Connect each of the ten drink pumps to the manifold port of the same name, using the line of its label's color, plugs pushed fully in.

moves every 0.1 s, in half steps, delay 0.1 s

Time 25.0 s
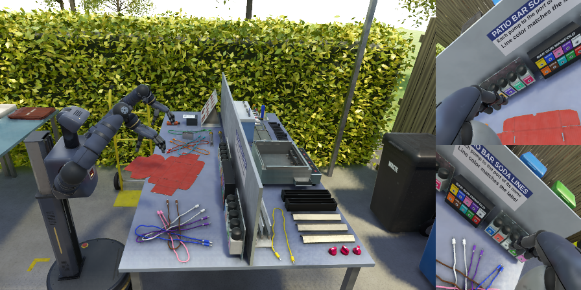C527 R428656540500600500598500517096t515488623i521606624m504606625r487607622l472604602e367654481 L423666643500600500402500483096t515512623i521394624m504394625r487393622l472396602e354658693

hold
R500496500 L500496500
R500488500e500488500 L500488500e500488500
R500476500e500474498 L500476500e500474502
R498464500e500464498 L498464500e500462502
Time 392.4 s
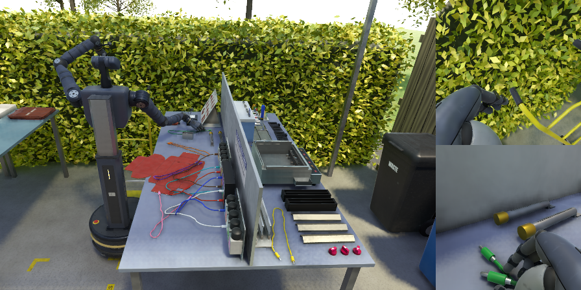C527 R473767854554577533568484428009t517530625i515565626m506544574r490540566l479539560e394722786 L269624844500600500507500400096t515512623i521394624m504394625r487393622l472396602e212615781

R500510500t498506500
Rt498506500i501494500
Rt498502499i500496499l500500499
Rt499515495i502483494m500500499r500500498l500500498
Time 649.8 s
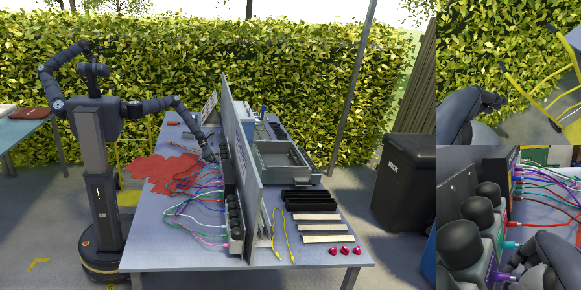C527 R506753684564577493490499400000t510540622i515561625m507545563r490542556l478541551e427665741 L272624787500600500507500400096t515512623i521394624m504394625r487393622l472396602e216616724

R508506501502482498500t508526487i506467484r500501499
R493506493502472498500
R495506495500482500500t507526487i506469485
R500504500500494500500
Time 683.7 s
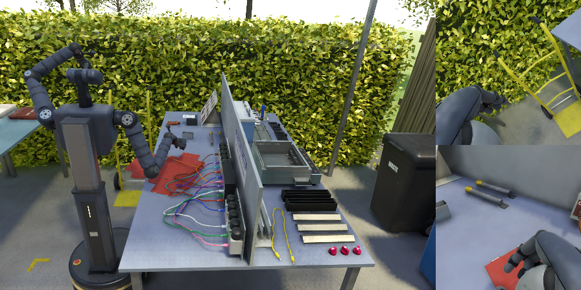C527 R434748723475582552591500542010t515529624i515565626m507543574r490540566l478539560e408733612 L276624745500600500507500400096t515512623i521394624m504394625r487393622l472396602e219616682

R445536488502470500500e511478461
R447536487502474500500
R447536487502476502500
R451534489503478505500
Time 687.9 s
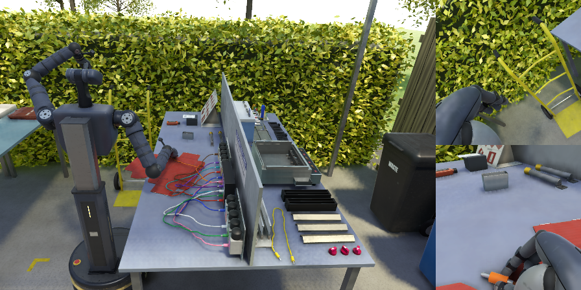C527 R414768723456579543568497573000t518535624i516557625m507543567r490540559l479540554e414727604 L276624745500600500507500400096t515512623i521394624m504394625r487393622l472396602e219616682

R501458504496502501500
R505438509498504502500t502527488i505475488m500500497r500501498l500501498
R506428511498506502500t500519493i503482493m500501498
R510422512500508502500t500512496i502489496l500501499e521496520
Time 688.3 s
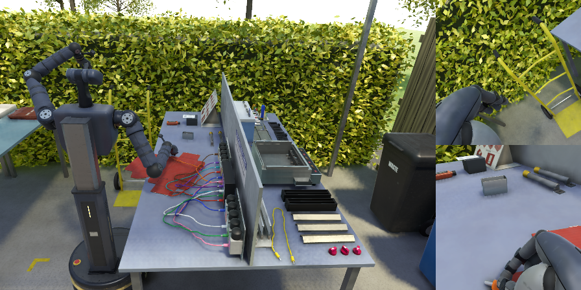C527 R415760724456579543569499572000t517542622i517551623m507544564r490541557l479540552e415726605 L276624745500600500507500400096t515512623i521394624m504394625r487393622l472396602e219616682

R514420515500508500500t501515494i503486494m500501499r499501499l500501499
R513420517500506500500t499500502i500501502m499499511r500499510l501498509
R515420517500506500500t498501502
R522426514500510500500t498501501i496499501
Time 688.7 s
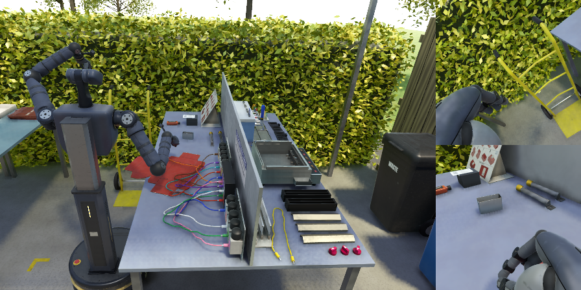C527 R418742728458579545573500568000t517541623i520551625m507544564r490541558l478540552e420726611 L276624745500600500507500400096t515512623i521394624m504394625r487393622l472396602e219616682

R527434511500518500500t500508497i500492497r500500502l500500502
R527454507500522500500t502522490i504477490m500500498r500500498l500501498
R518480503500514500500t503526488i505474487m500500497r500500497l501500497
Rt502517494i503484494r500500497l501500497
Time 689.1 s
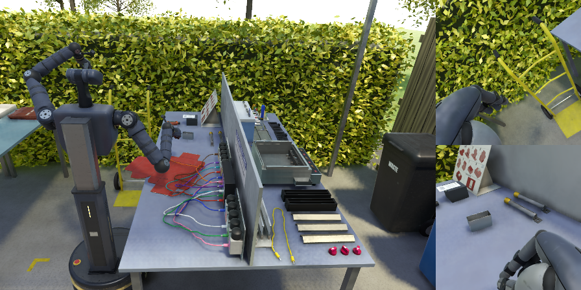C527 R423728730464579550581500559000t515542624i517551625m506543573r490540565l479539559e423726618 L276624745500600500507500400096t515512623i521394624m504394625r487393622l472396602e219616682

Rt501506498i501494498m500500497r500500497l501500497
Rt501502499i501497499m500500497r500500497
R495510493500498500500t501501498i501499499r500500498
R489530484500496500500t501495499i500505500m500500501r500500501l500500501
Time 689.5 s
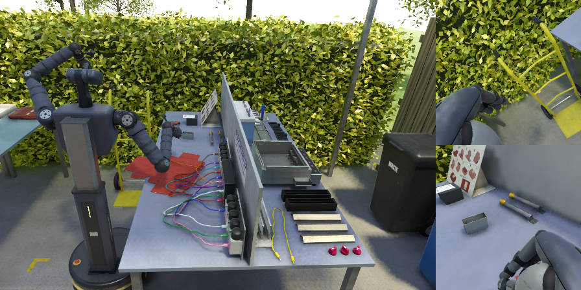C527 R424728730465579550582500557000t515541624i517552626m506543569r490540561l480539555e423726619 L276624745500600500507500400096t515512623i521394624m504394625r487393622l472396602e219616682

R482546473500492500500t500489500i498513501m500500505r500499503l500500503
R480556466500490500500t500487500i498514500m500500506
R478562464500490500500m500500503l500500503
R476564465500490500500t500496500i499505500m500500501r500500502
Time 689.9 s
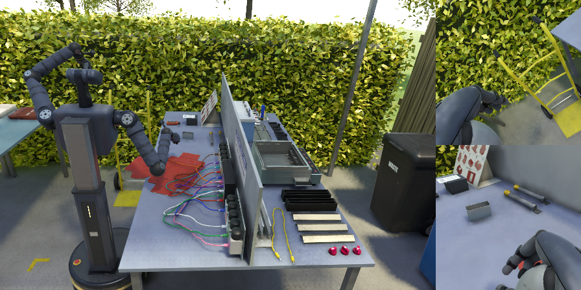C527 R420739724462579548578500562008t515530624i516564626m506543574r491539564l479539558e418726610 L276624745500600500507500400096t515512623i521394624m504394625r487393622l472396602e219616682

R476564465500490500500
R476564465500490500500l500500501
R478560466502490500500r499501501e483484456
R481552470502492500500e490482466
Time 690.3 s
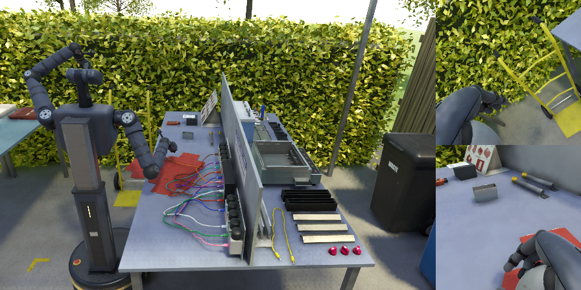C527 R414753716458579545573500568012t515528624i515567626m506543574r491539565l479539559e411725598 L276624745500600500507500400096t515512623i521394624m504394625r487393622l472396602e219616682

R487536480500494500500
R493516491
hold
hold
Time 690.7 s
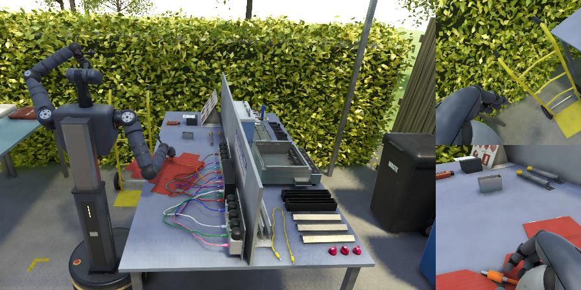C527 R412760712457579544571500571012t515528624i515567626m506543574r490540566l479539560e410722593 L276624745500600500507500400096t515512623i521394624m504394625r487393622l472396602e219616682

hold
R499510518500506500500i500497499
R498520532502510498500t501505499i501492498m500500499r500500499l500500499
R497524528t500500501i500498499m500500501r501500500l500500499
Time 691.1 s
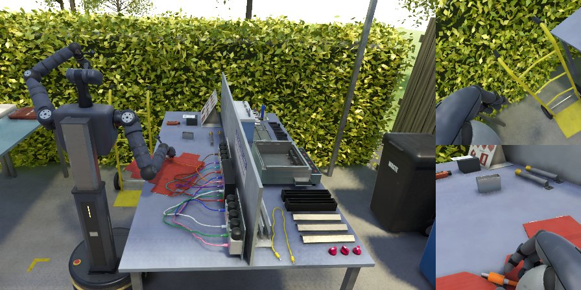C527 R412761715458579545573499569011t515528624i515565626m506543574r490540566l479539560e408724595 L276624745500600500507500400096t515512623i521394624m504394625r487393622l472396602e219616682

R499526516500504498500t501505499i501495499m500500499r500500499
R499524506t501510497i502491497m500500497r500500497l500500497
R500522500t501513496i502488496l501500497
R500514500t499498501i499504501m500500501r500500501l500500501
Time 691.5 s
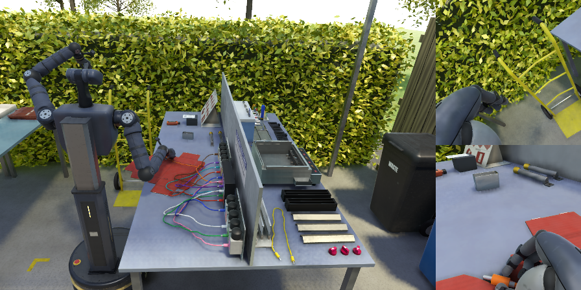C527 R412767718460579547574498567000t516536622i517557623m506543572r490540564l479539558e404729599 L276624745500600500507500400096t515512623i521394624m504394625r487393622l472396602e219616682

R500506500500500500500t499492503i498512504r500500502l500500502
Rt498490503i497513504
Rt498492502m500500501r500500501l500500501
Rt498499501i500496500m500500501r500500501
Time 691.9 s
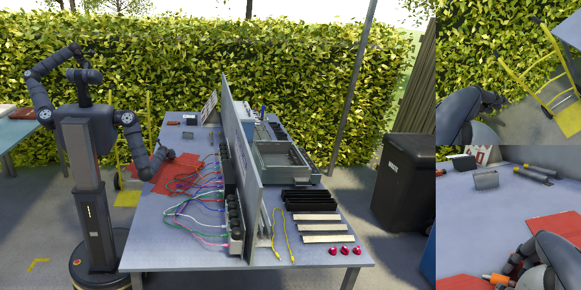C527 R412767718460579547574498567006t516533624i515565626m506543574r490540565l478539559e403729599 L276624745500600500507500400096t515512623i521394624m504394625r487393622l472396602e219616682

Rt499503501i501493500
R500502498i501492499
Rt499504500i501492499
Rt498506500i500497500
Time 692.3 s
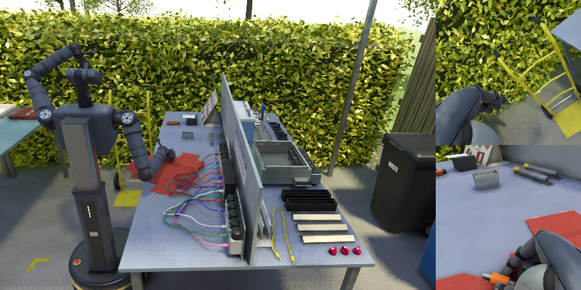C527 R412767718460579547574498567002t517534625i516559626m506543574r490540566l478539559e403729599 L276624745500600500507500400096t515512623i521394624m504394625r487393622l472396602e219616682

Rt499504499i501497499
Rt499509497i501491497m500500498r500500499l501500499
Rt500514494i503485494m500500497r500500497l501500497
R500502500t499515494i502484494
